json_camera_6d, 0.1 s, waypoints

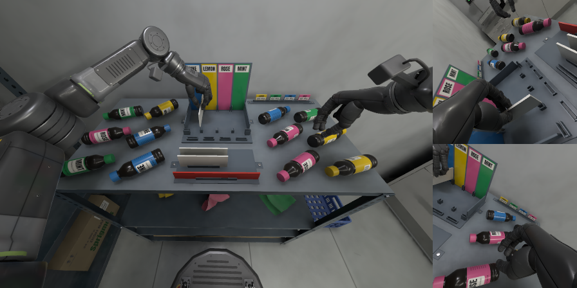R 280 -38 378, -17 66 73, 1 -74 67, 13, tips 15 33 124, 24 60 126, 6 61 125, -10 40 66, -21 39 60. L -57 -144 536, 4 58 81, -100 5 2, 0, tips 15 -39 125, 24 -53 126, 7 -55 125, -10 -43 56, -22 -41 51. Base. Head 2 40. Camera 1290, 0 -67 -74
{"right": {"position": [0.280, -0.038, 0.378], "rotation": [-0.986, -0.122, -0.114, 0.015, -0.742, 0.670], "gripper": 0.013, "thumb": [0.015, 0.033, 0.124], "index": [0.024, 0.060, 0.126], "middle": [0.006, 0.061, 0.125], "ring": [-0.010, 0.040, 0.066], "little": [-0.021, 0.039, 0.060]}, "left": {"position": [-0.057, -0.144, 0.536], "rotation": [0.031, 0.810, -0.586, -0.999, 0.051, 0.017], "gripper": 0.000, "thumb": [0.015, -0.039, 0.125], "index": [0.024, -0.053, 0.126], "middle": [0.007, -0.055, 0.125], "ring": [-0.010, -0.043, 0.056], "little": [-0.022, -0.041, 0.051]}, "base": [0.000, 0.000, 0.000], "head": [0.027, 0.703]}

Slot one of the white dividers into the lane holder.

{"right": {"position": [0.280, -0.038, 0.378], "rotation": [-0.986, -0.121, -0.112, 0.014, -0.741, 0.672], "gripper": 0.012, "thumb": [0.015, 0.033, 0.124], "index": [0.023, 0.060, 0.125], "middle": [0.006, 0.060, 0.125], "ring": [-0.010, 0.040, 0.066], "little": [-0.021, 0.039, 0.059]}, "left": {"position": [-0.057, -0.144, 0.536], "rotation": [0.040, 0.815, -0.578, -0.998, 0.057, 0.011], "gripper": 0.000, "thumb": [0.017, -0.050, 0.122], "index": [0.023, -0.047, 0.124], "middle": [0.006, -0.050, 0.123], "ring": [-0.010, -0.042, 0.056], "little": [-0.021, -0.041, 0.051]}, "base": [0.000, 0.000, 0.000], "head": [0.026, 0.687]}
